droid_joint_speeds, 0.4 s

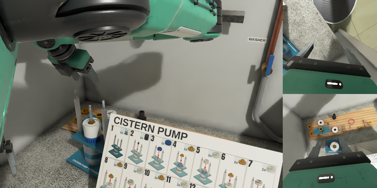R joints 67 52 -86 132 41 -108 -58, 482 -283 1107, 39 -42 -82, -73 -68 0, 65. L joints 13 10 -54 116 18 -115 61, 347 3 942, 0 0 -100, 0 100 0, 110. Torso joints 837. Base. Camera -203 -198 1402, 83 -32 -46, -36 -93 0

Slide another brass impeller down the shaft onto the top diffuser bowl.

[-0.04, -0.03, -0.10, -0.47, -0.23, 0.60, -0.53, 0.69, 0.00, 0.00, 0.00, 0.00, 0.00, 0.00, 0.00, 0.00, 0.000, 0.000, 0.000, 0.000]
